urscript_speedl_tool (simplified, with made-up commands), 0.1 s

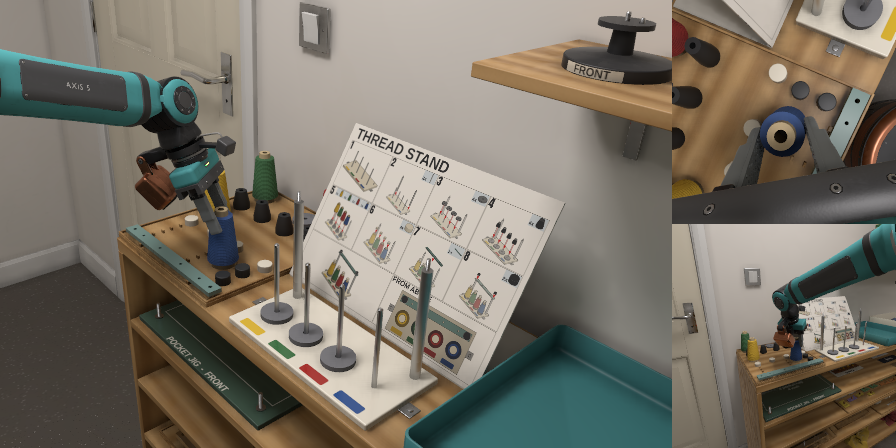R -188 552 1074, 38 92 -7, -19 0 -98, 44. Camera 648, 2 46 89, 100 -4 0

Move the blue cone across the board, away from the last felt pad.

speedl(in_tool([-0.003, -0.003, 0.000, 0.00, 0.00, 0.00]), a=5)
rq_move(119)
